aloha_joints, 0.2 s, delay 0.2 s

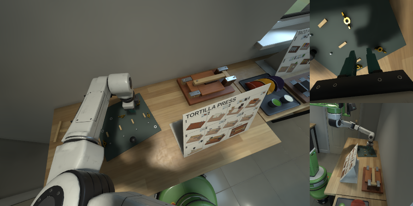R joints -73 71 101 81 -73 -76 90, 772 224 79, 0 -1 -100, 98 -22 0, 28. Torso joints 577. Base. Head -17 63. Camera 503 177 618, 43 -13 -89, -29 -96 0
[-1.271, 1.241, 1.770, 1.419, -1.272, -1.333, 1.575, 0.29, 0.577, 0.000, 0.000, 0.000, -0.299, 1.100]

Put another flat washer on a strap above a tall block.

[-1.308, 1.219, 1.707, 1.156, -1.300, -1.312, 1.523, 0.29, 0.579, 0.000, 0.000, 0.000, -0.298, 1.100]
